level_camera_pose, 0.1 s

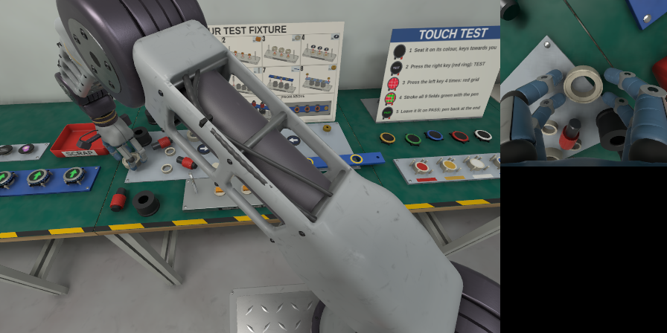R -372 524 461, 0 100 0, -83 0 55, 53, tips 18 -34 147, 18 35 147, -18 34 147, -18 -34 147. Base. Head -4 51. Camera 546, 0 78 63, 100 0 0
R407631365500600500417500555053t500500500i500500500m500500500r500500500 B500500500 E500500

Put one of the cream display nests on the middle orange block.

R407632365500600500417500555053i500500501
